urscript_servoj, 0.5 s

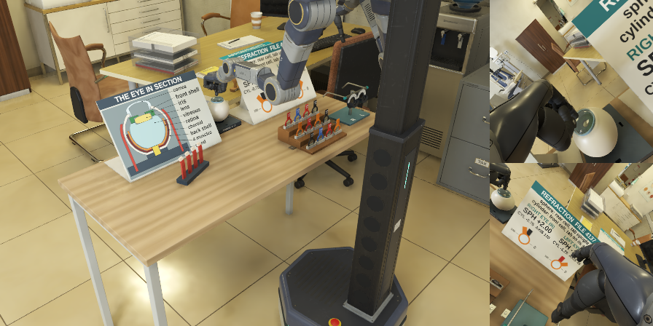R joints 95 23 -57 129 41 -103 -12, 349 -349 348, 0 0 -100, 100 0 0, 96, tips 15 -12 123, 21 106 124, 4 106 125, -13 107 122, -28 104 102. L joints -19 30 2 53 -4 -30 4, 651 15 149, 28 -8 -96, -92 26 -29, 0, tips 21 -44 81, 17 -49 125, 6 -43 74, -10 -40 66, -23 -38 60. Torso joints 780. Base. Camera -599 1264 891, 56 -64 -52, -76 -65 -2
servoj([1.6645, 0.4027, -0.9875, 2.2559, 0.7088, -1.7923, -0.2097]) # right
rq_move(0) # right
set_thumb([0.015, -0.012, 0.123]) # right
set_index([0.021, 0.106, 0.124]) # right
set_middle([0.004, 0.106, 0.125]) # right
set_ring([-0.013, 0.107, 0.122]) # right
set_little([-0.028, 0.104, 0.102]) # right
servoj([-0.3333, 0.5216, 0.0336, 0.9337, -0.0714, -0.5172, 0.0704]) # left
rq_move(255) # left
set_thumb([0.021, -0.044, 0.081]) # left
set_index([0.017, -0.049, 0.125]) # left
set_middle([0.006, -0.043, 0.074]) # left
set_ring([-0.010, -0.040, 0.066]) # left
set_little([-0.023, -0.038, 0.060]) # left
set_torso([0.780])
set_base([0.000, 0.000, 0.0000])

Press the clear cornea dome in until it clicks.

servoj([1.6581, 0.4068, -0.9882, 2.2506, 0.7069, -1.7888, -0.2053]) # right
servoj([-0.3328, 0.5332, 0.0354, 0.8595, -0.0785, -0.4552, 0.0770]) # left
set_thumb([0.022, -0.044, 0.081]) # left
set_index([0.017, -0.048, 0.125]) # left
set_base([0.000, 0.000, 0.0001])
